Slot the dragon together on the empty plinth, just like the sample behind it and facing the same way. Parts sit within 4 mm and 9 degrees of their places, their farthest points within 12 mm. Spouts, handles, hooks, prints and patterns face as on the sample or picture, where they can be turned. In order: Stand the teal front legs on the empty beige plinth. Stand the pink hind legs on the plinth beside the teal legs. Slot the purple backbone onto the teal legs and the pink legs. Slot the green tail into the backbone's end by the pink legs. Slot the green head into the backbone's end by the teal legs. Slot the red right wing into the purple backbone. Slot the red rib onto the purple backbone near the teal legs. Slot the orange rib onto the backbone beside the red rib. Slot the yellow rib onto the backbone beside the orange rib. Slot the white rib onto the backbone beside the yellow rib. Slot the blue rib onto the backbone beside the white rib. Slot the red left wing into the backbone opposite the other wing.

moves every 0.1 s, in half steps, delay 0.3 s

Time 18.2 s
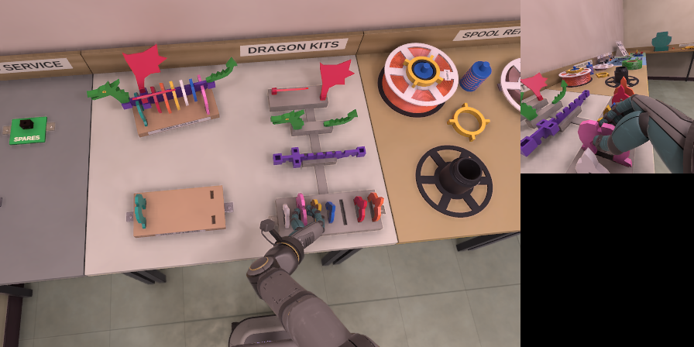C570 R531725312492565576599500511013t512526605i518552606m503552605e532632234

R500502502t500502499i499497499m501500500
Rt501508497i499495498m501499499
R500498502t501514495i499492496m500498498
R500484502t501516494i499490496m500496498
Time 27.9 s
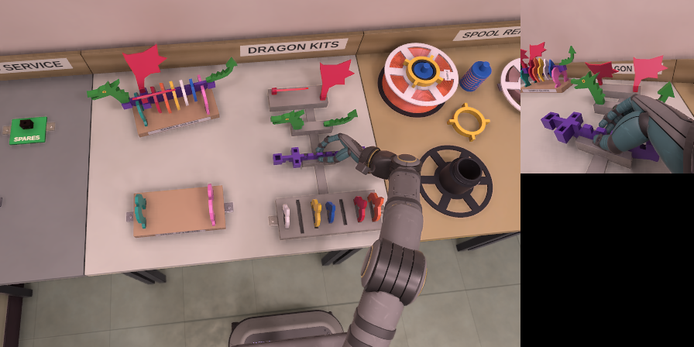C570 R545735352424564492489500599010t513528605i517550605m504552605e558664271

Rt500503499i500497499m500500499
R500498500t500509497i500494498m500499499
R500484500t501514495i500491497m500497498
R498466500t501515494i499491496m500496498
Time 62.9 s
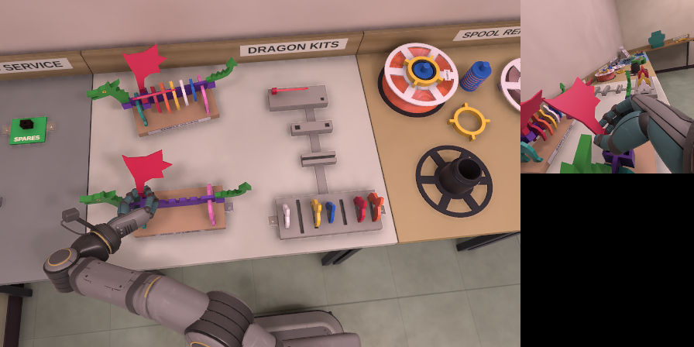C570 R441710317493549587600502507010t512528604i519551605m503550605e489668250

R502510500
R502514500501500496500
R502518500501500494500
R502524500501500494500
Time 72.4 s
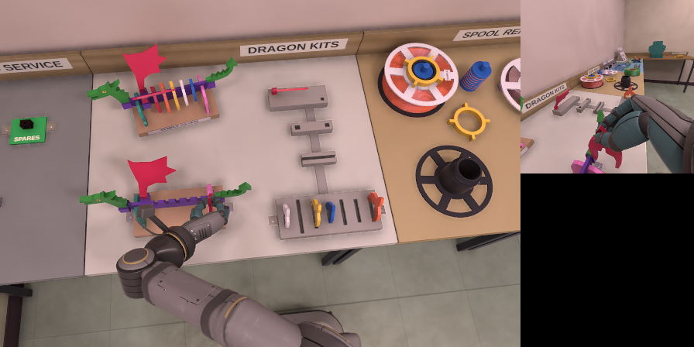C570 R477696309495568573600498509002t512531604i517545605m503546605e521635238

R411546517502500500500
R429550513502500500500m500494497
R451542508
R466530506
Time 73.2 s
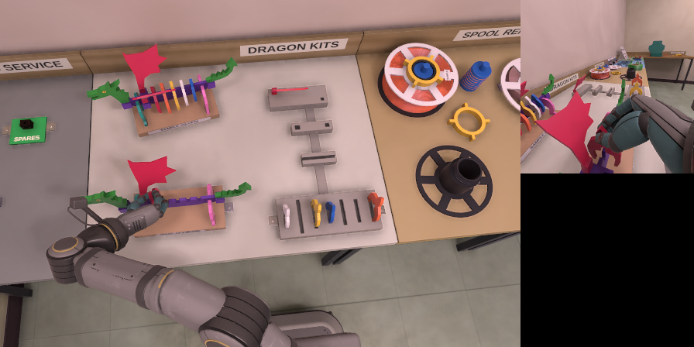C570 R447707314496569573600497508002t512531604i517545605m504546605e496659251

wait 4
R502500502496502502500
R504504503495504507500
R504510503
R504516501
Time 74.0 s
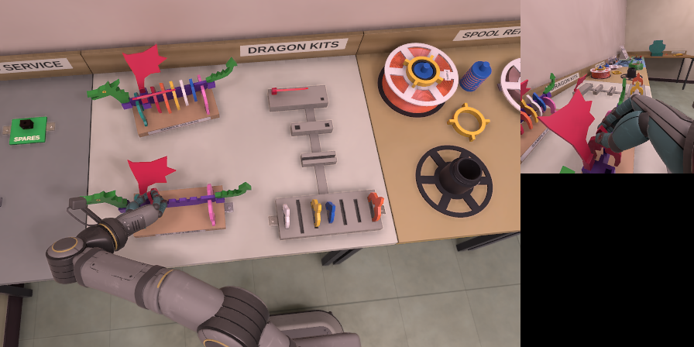C570 R447707314496568573600498508002t512531604i517545605m504546605e495660251

R502518500
R502518500
R502518500
R502522500
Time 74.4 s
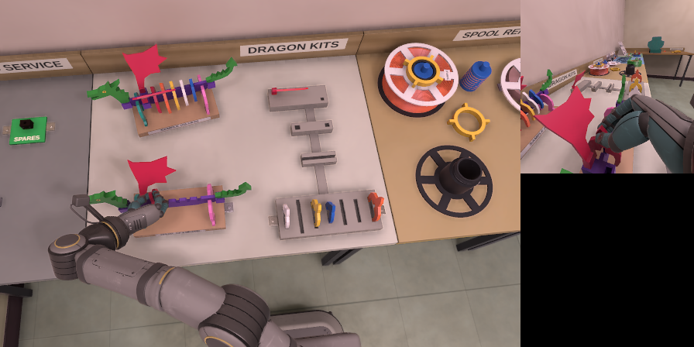C570 R447709315495570571600500506002t512531604i517545605m504546605e495661251

R502522500
R502522500502500502500
R506522499507500505500
R508526499509500507500
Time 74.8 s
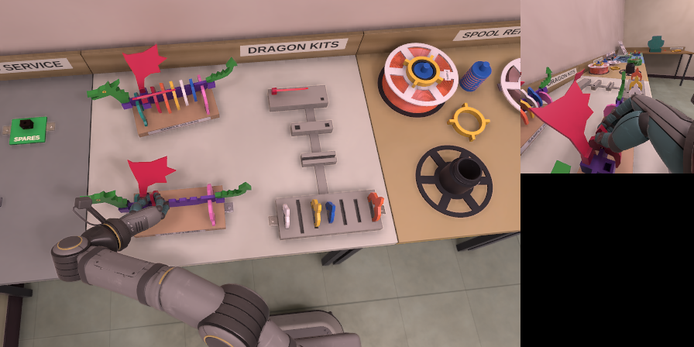C570 R447712315495570572600501506002t512531604i517545605m504546605e495662252

R506518499507500507500
hold
hold
hold
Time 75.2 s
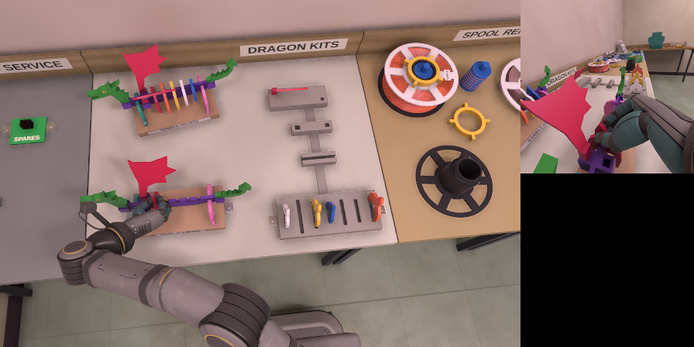C570 R448715314493566574600503506002t513531604i517545605m504545605e495661252

R502500502t500510497i500493498m500497499
R502496502t500504499i500498499m500499499
Rt500499500i500501500m500501500
R500496502500500498500t500499500i500501500m500501500
R500490500500496496500t500498500i500502500m500502500
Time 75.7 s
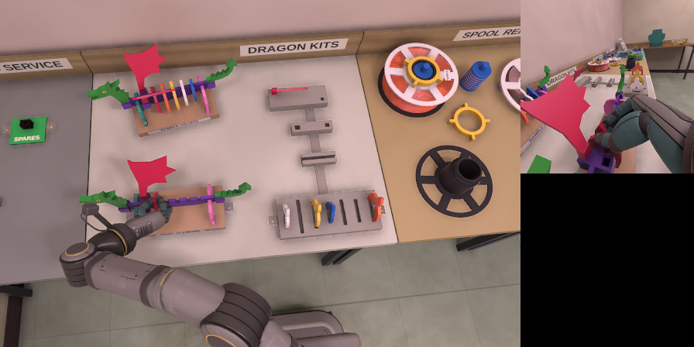C570 R448716314492566575600504506002t512530604i517545605m504545605e496661252

R500486500501492492500t500498500i500502500m500503500
R500486500501492492500t500497500i500503500m500503500
Rt500499500
hold
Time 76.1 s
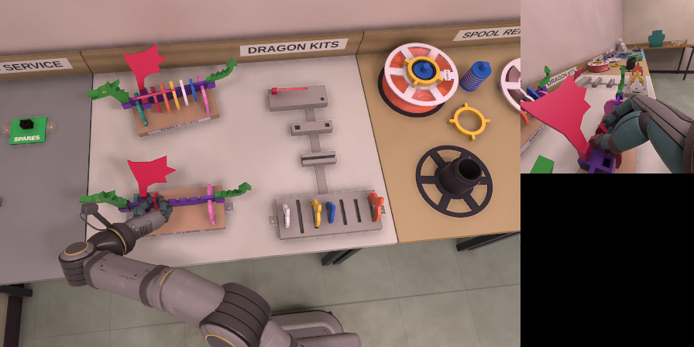C570 R448715314493566575600504506006t512528604i517547606m504547605e496661252

R502500500t501501500i500502500m500502500
hold
Rt501503500i501496500m500497500
Rt500505500i501494500m500495500
R502502500498500502500t500505500i501494500m500495500
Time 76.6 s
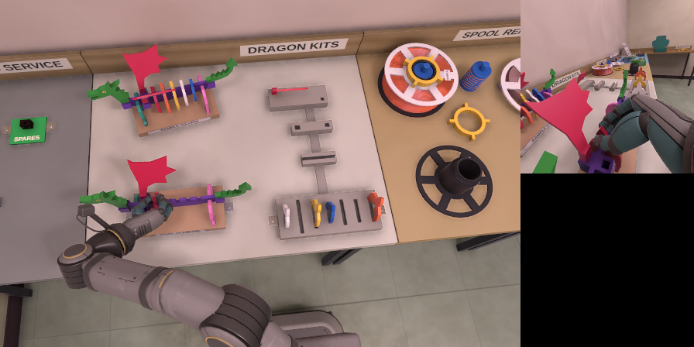C570 R448714314493566575599500510011t512527604i517550606m504551605e496660251

Rt500505500i500497500m500495500
Rt500501500i500497499m500499500
Rt500506498i499494498m500498499
Rt501511495i499490496m500497497
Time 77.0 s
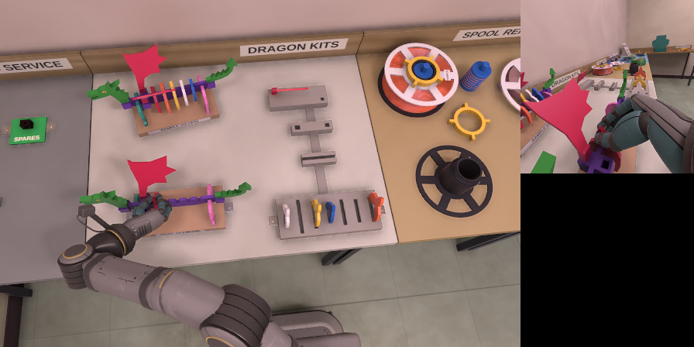C570 R448714314492566574599500510004t513530605i518547606m504547606e496660252

Rt501514494i499489495m500495497
Rt501513495
Ri499490496m500496498
R502500500502500500500
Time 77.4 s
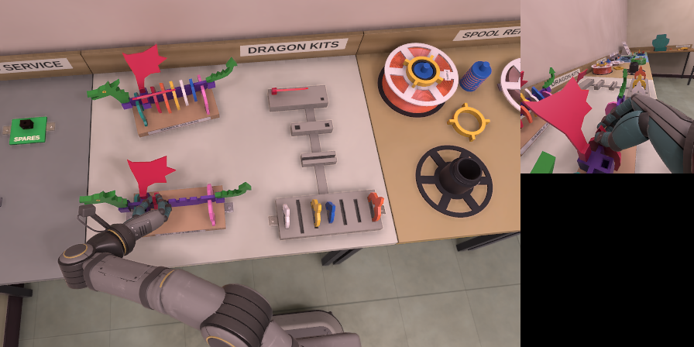C570 R448714314492566574599501510002t513531604i518546606m504546605e496660252

R504502500506500499500
R506506497510500497500
R506510497
R506512499
hold
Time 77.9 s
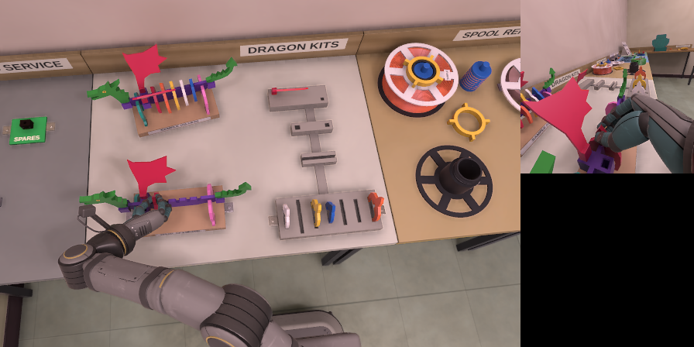C570 R448714314492566575599500510002t513531604i518546606m504546605e496660251

R504508501t498513495m500497499
hold
hold
R500504502t498507498i500495498m500499499
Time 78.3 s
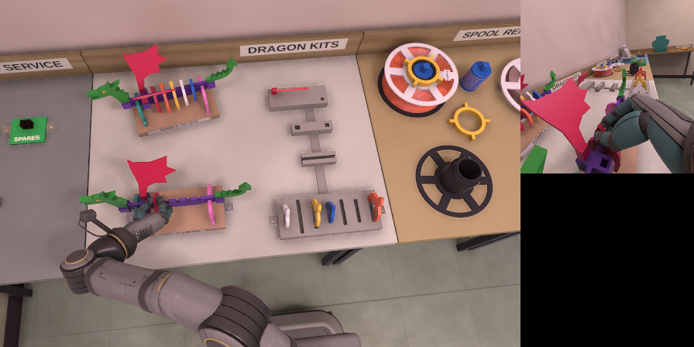C570 R448715314493563577599499510002t515531604i518545606m504545604e495660251

R498502500t500500501i500499500m500500499
R498500500t500499500i500501500m500501500
R500496498t500498500i500501500m500501500
R503482494t500498499i500502499m500502500
R506466485t500497500i500502500m500503500
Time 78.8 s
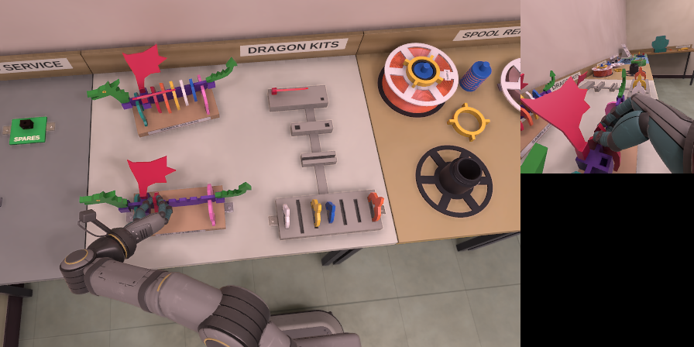C570 R448715313493563577599499510004t515530605i518547606m504546604e495660251

R522456481t500498500i499503500m500503500
R542458483
R576470493t499499500i500503499m500502500
R603482500t498499500m500502500
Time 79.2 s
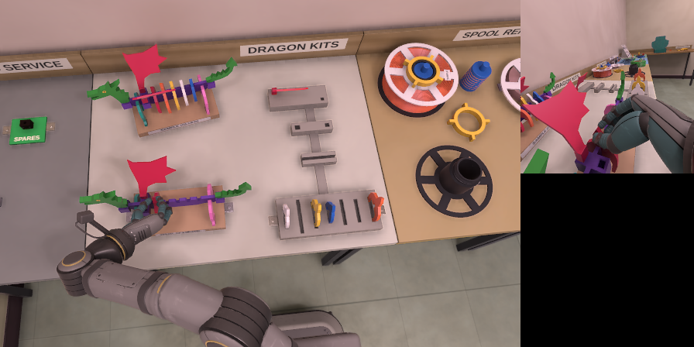C570 R448712312493563577599499510009t515528604i518549606m504549605e496659250

R622492505i500502500
R630496506
R632496508t499500500
R632496508498500500500
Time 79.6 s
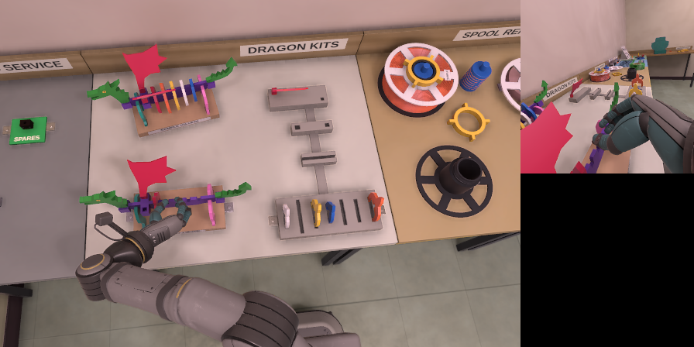C570 R461707310492563577599499511013t514527604i518552605m504552605e505649248

R630496508
R630498508
R630498508
R632498508
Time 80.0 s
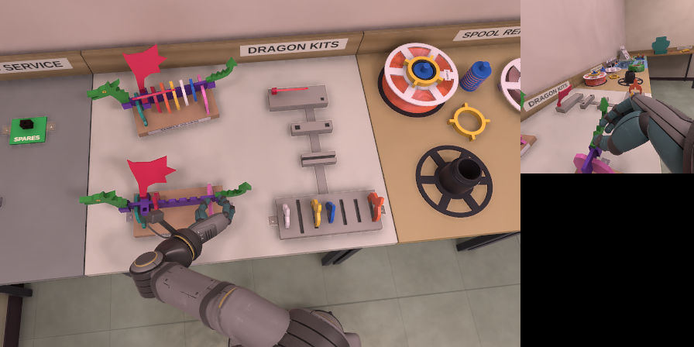C570 R484706312492563577599499511014t513526604i517553606m503552605e518638242

R632498508
R632496508
R630496508
R630496508498500500500
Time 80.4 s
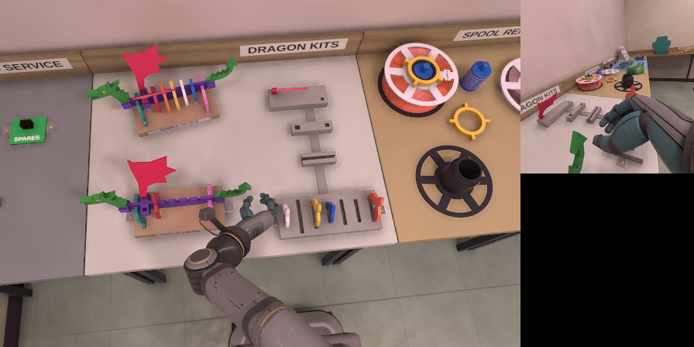C570 R507706313492563577599499511014t513526604i517553606m503552605e529631232

R630498508
R630498508
R630498508
R630498508
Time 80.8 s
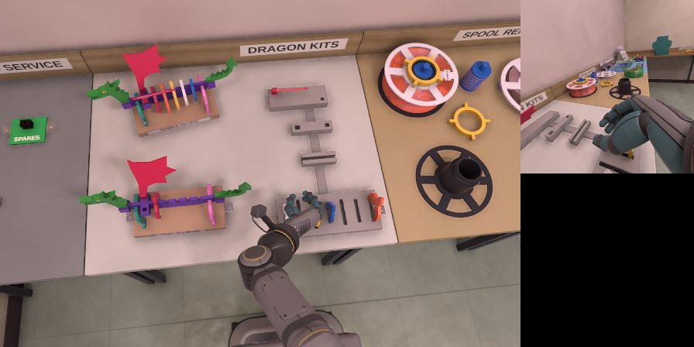C570 R529706314492564577599500511014t513526604i517553606m503552605e535629221

R630498508
R628500507
R620510507
R606522507
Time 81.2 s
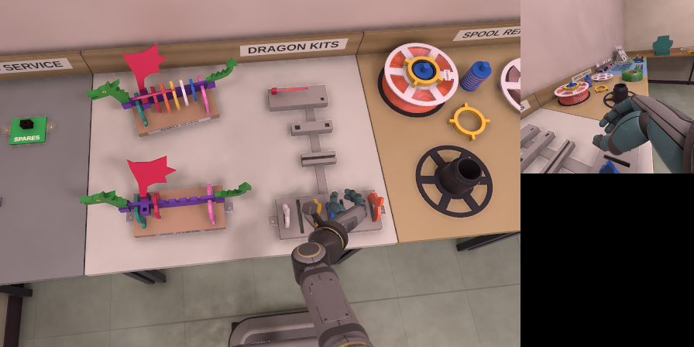C570 R552705315491564576599500511014t513526604i517553606m503552605e537629215

R573538505498500500500
R543550503
R518552502
R506548501
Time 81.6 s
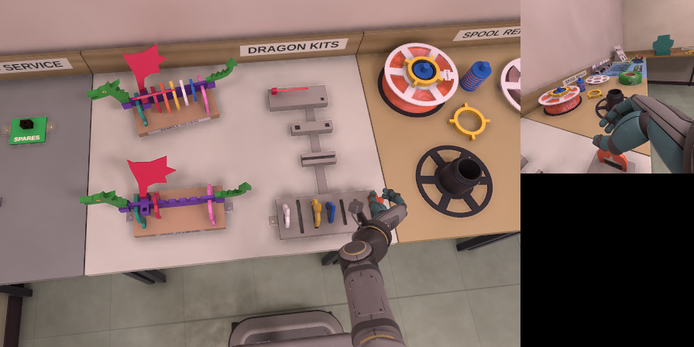C570 R572708317491564576599500511014t513526604i517553606m503552605e539629217

R500540502
R498534500
R498522500
hold
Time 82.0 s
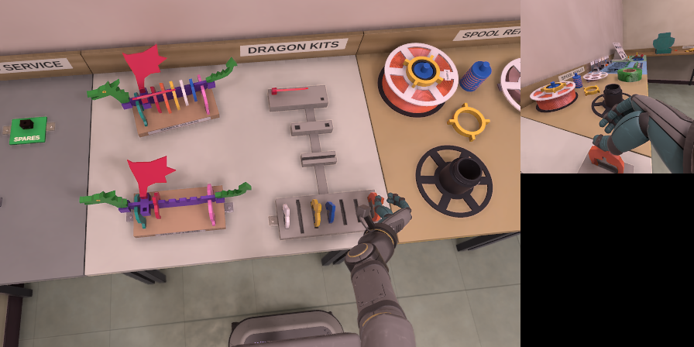C570 R576716317491565576599500511014t513526604i517553606m503552605e541629225

R500502502
hold
hold
hold
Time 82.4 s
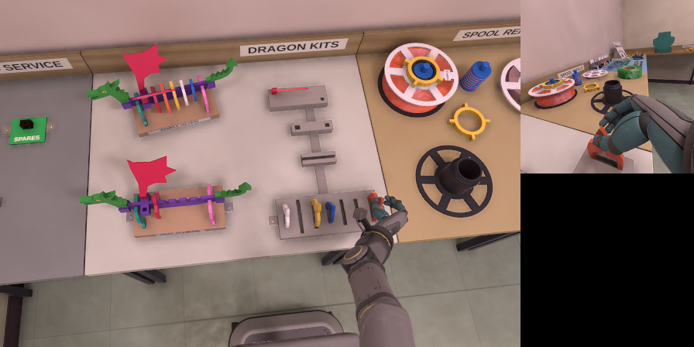C570 R576720317491565576599500511014t513526604i517553606m503552605e542630230

hold
R502502500t500505500i500494500m500496501
hold
R502504502i500494499m500495500
R502504502t500504500i500493500m500494500
Rt499500500i500499500m500494500
Rt500503499i500498499m500499499
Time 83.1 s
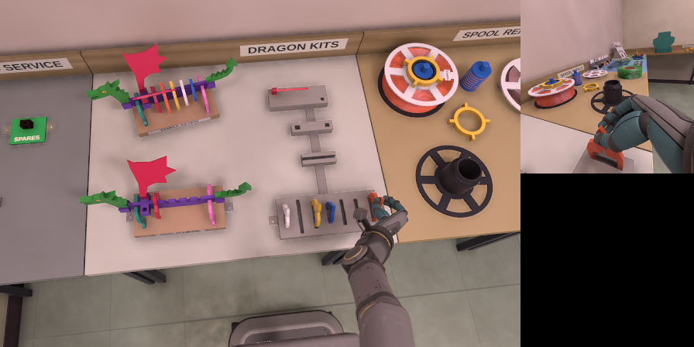C570 R576720317491565576599500511006t513530604i517548606m503549606e542630230

Rt500510497i500494497m500499498
R500500502t501517493i500493495m500497497
R500486502t501519493i499492495
R500466502t501519493i499489494m500494498
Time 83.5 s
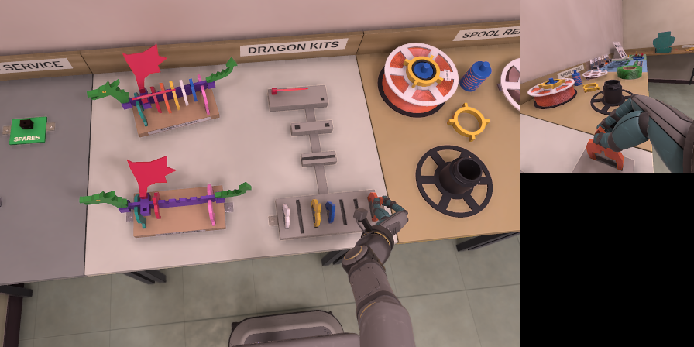C570 R576720317491565576599500511004t513529605i517545606m503546606e542630230

R498434500t501517494
R490410499i499487495
R473392497500502500500m501493497
R453386494
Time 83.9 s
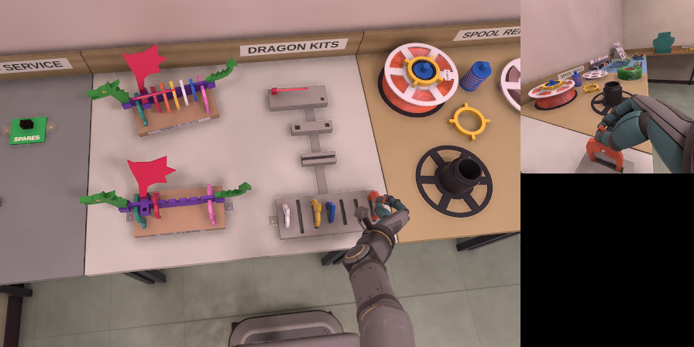C570 R576718317491565576599500511002t513532604i518546605m503547605e542630228

R426396491
R404416486498500500500
R385444484
R373466481
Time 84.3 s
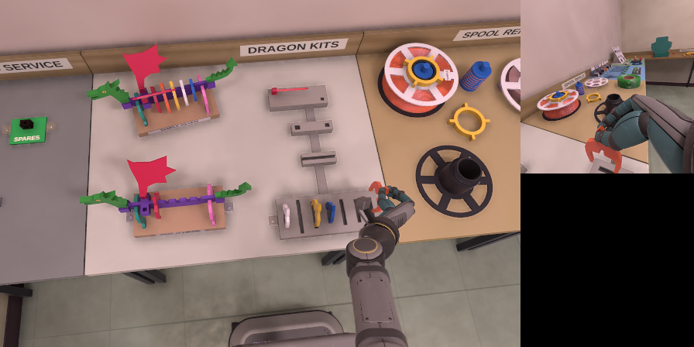C570 R571699316492564576599500510002t513532604i517546606m503546606e539629213

R369486482498500498500
R367496482
R367502482
R367502482498500500500
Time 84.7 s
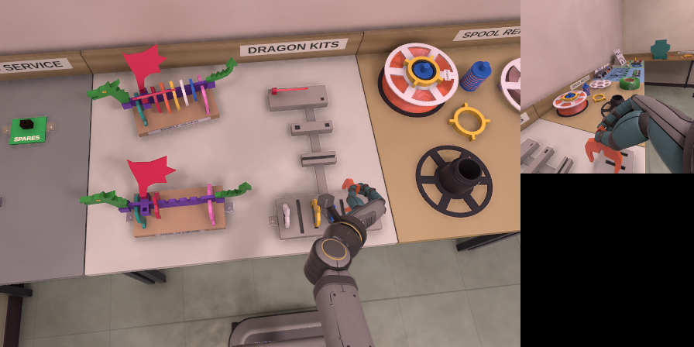C570 R550689313492565576599500510002t513532604i517546606m503546606e538630202

R367502482
R367502482
R365502484
R366502488
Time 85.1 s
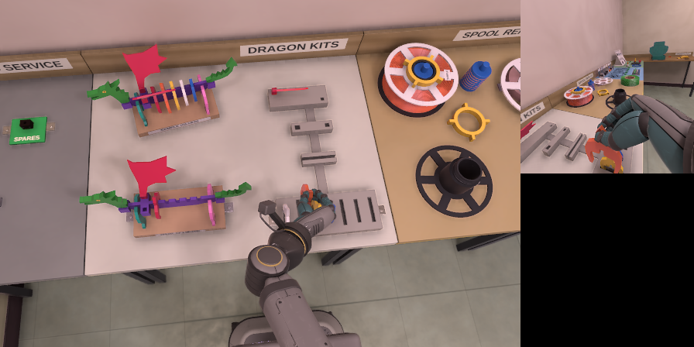C570 R530689310493565575599499510002t513532604i517546606m503546606e538629205

R366502492
R367502496498500500500
R365502502
R366502510
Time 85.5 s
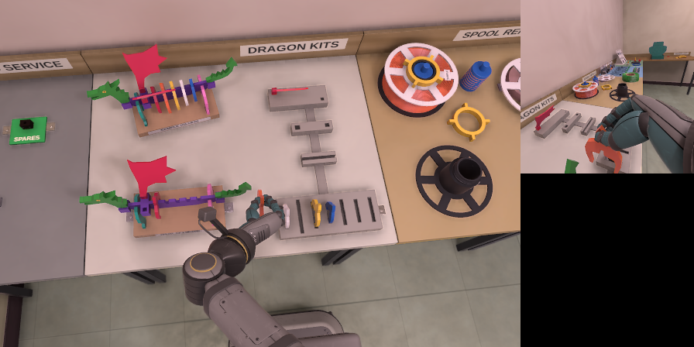C570 R503689306494566575600499510002t513532604i517546606m503546606e534629217

R367506518500500500500
R372512524
R385530528500500500500
R401550532
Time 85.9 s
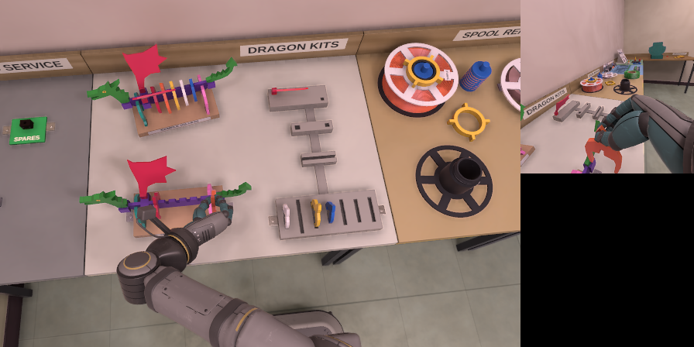C570 R482689306494567574600498509002t513532604i517546606m503546606e524633234

R425566531
R447570527
R470558520
R484540514
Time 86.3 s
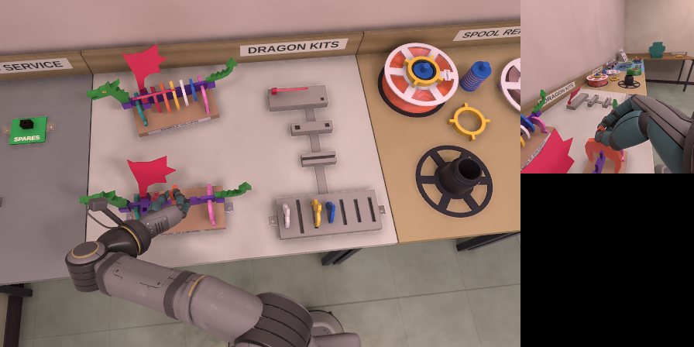C570 R459695312495567574600498509002t513532604i517546606m503546606e509645247

R493522507
hold
R502500502
hold
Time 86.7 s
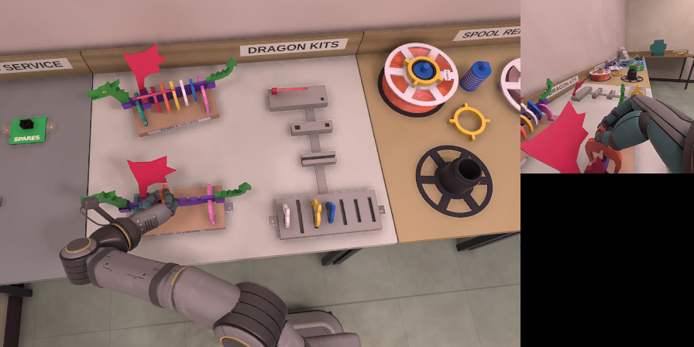C570 R453705315495567574600498509002t513532604i517546606m503546606e501654252

hold
R502500502496498499500
R504500501491496495500
R504500503491494495500
R504500503492496497500
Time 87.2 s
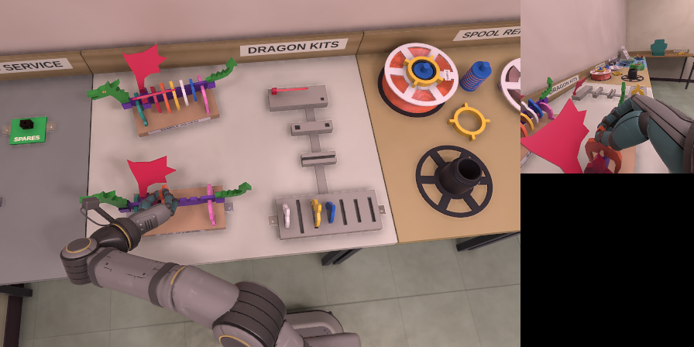C570 R453706315494567574600498509002t513532604i517546606m503546606e501655252

R502506502496496499500
R502512500
R502518500
R502518500
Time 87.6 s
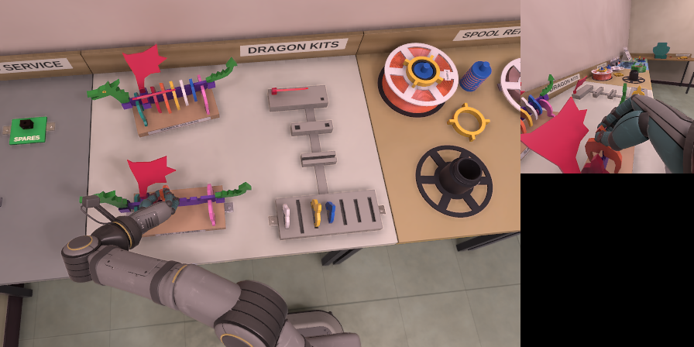C570 R453706315494570571599496512002t513532604i517546606m503546606e502655252

R502518500
R502520500
R502520500
R502520500
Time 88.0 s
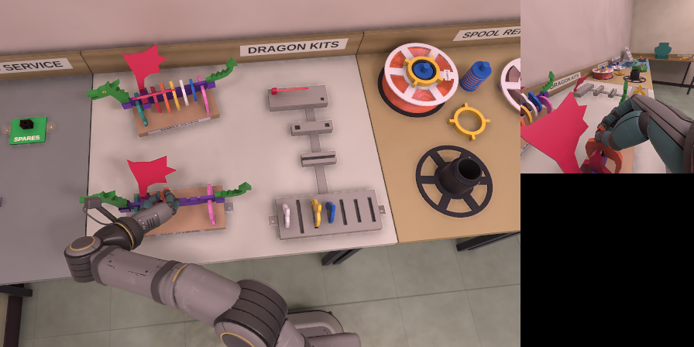C570 R453708315494571570599496513002t513532604i517546606m503546605e501655253

R500522500502500498500
R500524500504500498500
hold
hold
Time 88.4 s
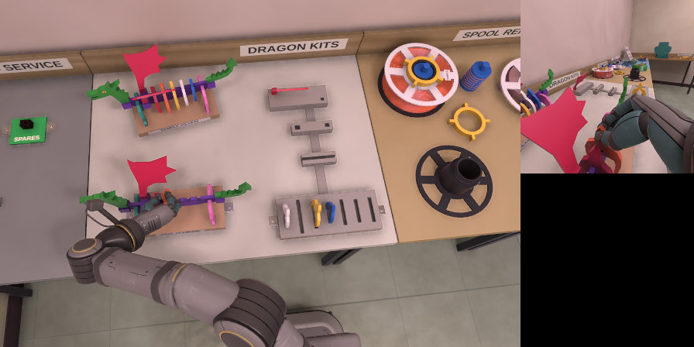C570 R453711315494571571599496513001t514532604i517546606m503546605e501656253

hold
R502504502t499512495i500490496m500496498
R504502501t500504499i500497499m500499500
R504500500t500499500i500501500m500501500
